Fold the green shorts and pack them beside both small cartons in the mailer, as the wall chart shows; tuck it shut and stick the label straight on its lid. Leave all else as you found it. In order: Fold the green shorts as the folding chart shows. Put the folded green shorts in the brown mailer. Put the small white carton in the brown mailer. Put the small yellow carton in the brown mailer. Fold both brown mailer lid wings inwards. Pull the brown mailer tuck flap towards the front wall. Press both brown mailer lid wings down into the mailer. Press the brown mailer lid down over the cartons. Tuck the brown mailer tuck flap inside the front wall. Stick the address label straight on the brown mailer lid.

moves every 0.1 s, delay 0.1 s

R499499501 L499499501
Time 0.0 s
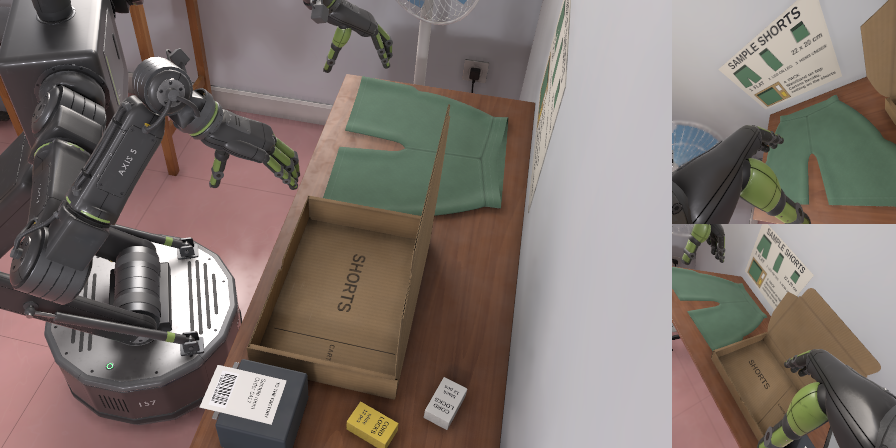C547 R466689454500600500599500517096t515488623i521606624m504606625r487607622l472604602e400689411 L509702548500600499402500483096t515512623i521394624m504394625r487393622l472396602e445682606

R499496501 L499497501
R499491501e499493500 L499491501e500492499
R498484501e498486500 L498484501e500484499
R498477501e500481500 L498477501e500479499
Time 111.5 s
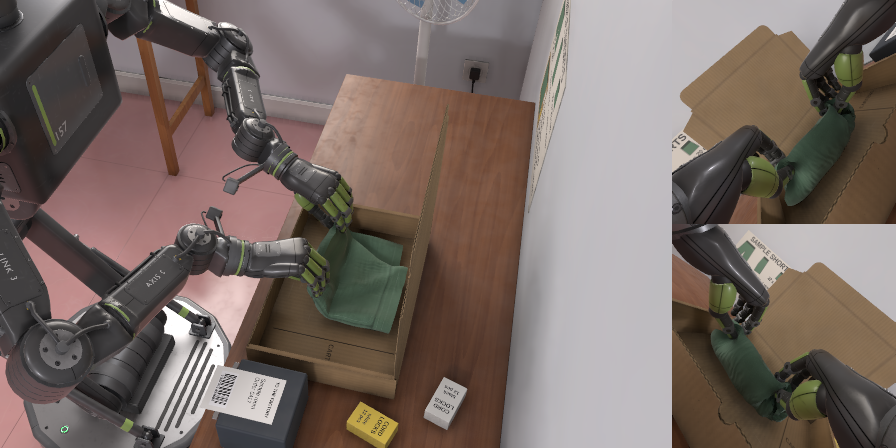C547 R489743445552585496585449516000t519548622i531558626m504556625r487550621l473552609e406697377 L497742477547585478435551556000t520454622i516439626m504444624r487449622l472446609e440711576

R496502501501500502500 L496502501501500502500
R496501501501500502500 L497501501500500502500
R496501501 L497501501500499502500
R497500500500500501500
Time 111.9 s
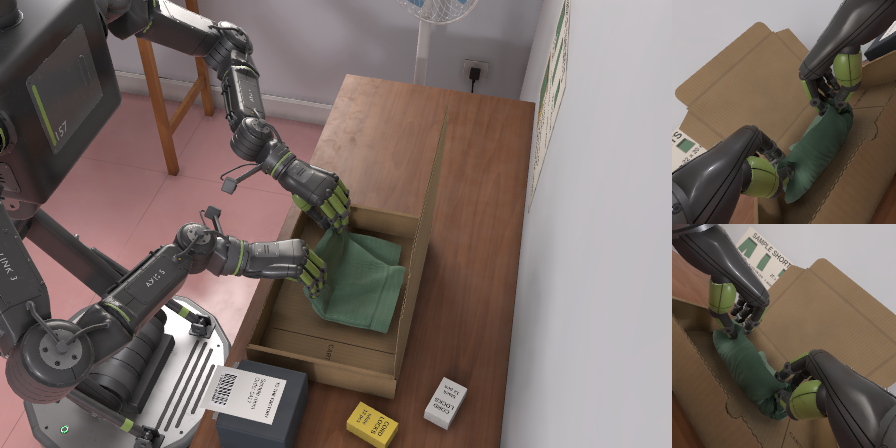C547 R488744445550587497586451516000t519548622i531558626m504556625r487550621l473552609e406697377 L496744477545587478433548556000t520454622i516439626m504444624r487449622l472446609e440711577

hold
L499499500
hold
hold
R498500500500500501500 L498500501501500501500
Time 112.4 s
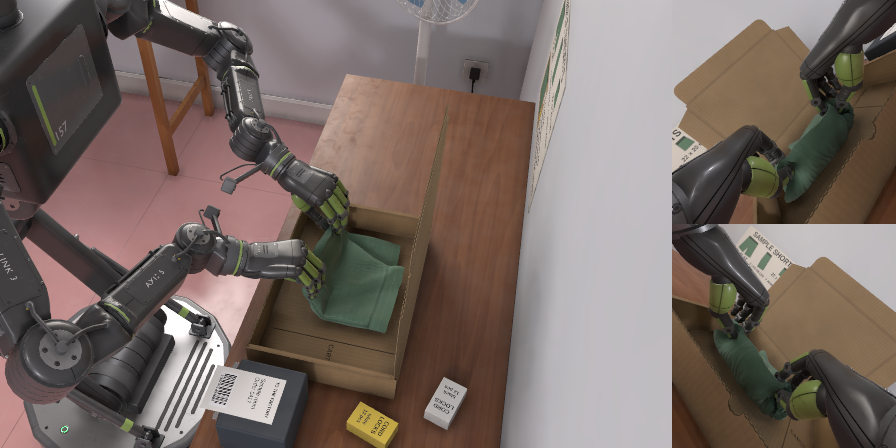C547 R487744445549587497586452516000t519548622i531558626m504556625r487550621l473552609e406697377 L496744477544587479432548556000t520454622i516439626m504444624r487449622l472446609e440711576

R497501501501500503500 L497501501501500503500
R496501501502499505500 L496502501501500505500e506494501
R495502501502499506500 L495503502502500506500
R495503501501500507500 L495503502502500507500
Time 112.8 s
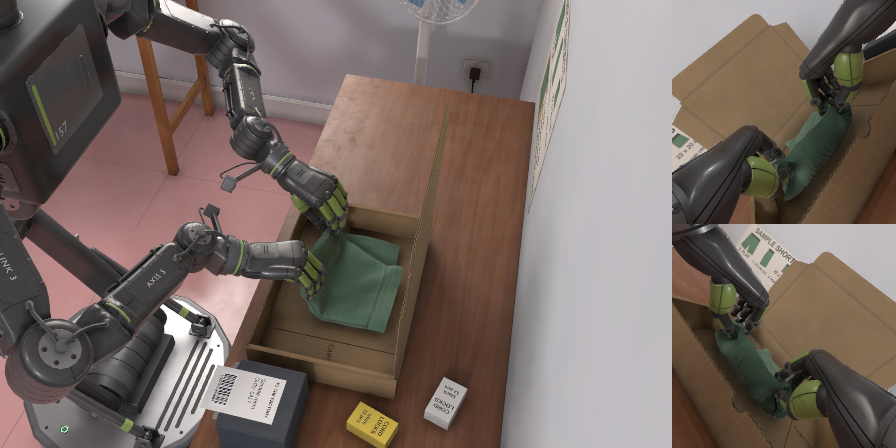C547 R486745445543590499589458515000t519548622i531558626m504556625r487550621l473552609e406696376 L494746478538590481430542557000t520454622i516439626m504444624r487449622l472446609e442709577

R495504502502500508500e506493500 L495503501502500508500
R495504501502500508500e505492499 L495504501502500508500
R495504501502500508500e505493500 L495504501502500508500
R495504501502500509500 L496504501502500509500
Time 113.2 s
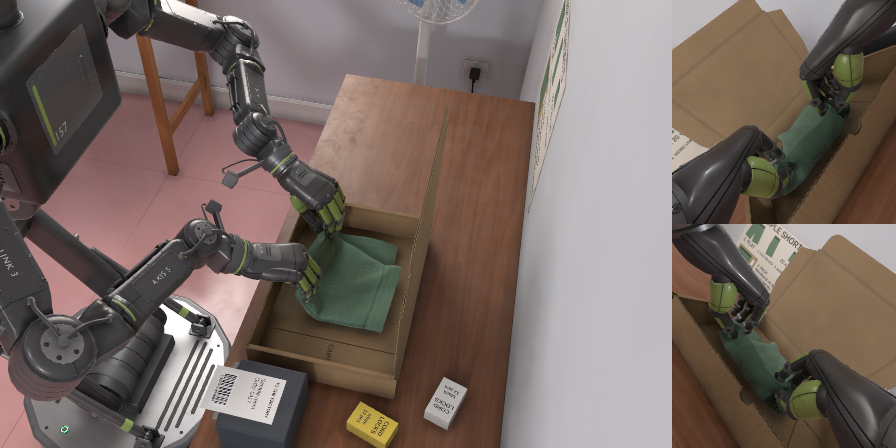C547 R484748446532595501594469514000t519548622i531558626m504556625r487550621l473552609e408693376 L492748478527595483425531558000t520454622i516439626m504444624r487449622l472446609e444707576

R496503501503500509500 L497504501503500509500
R497503501503500508500 L497504501502500508500
R498503500502500507500 L498503501502500507500
R498502500501500506500 L498502501502500506500
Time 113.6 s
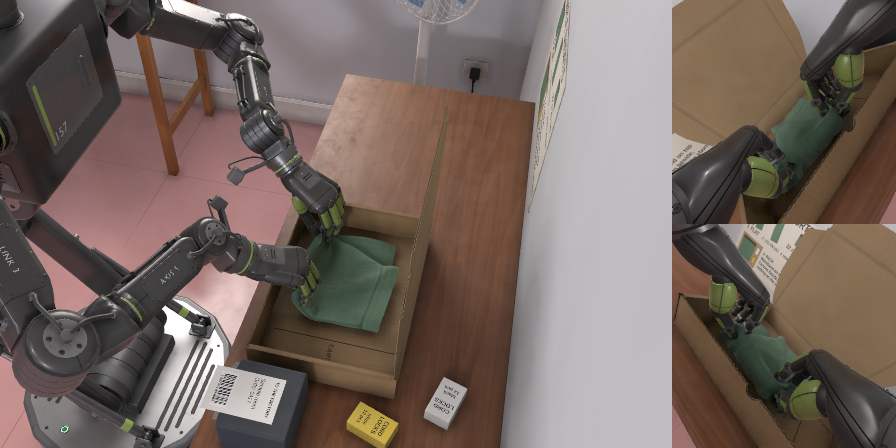C547 R482750447520598505597480513000t519548622i531558626m504556625r487550621l473552609e410691376 L490750479515598486422520559000t520454622i516439626m504444624r487449622l472446609e447705575

R498501500501500504500 L498501500501500504500
hold
hold
hold
R500499500500500501500t501526485 L500499500501500501500t500474486i504523491
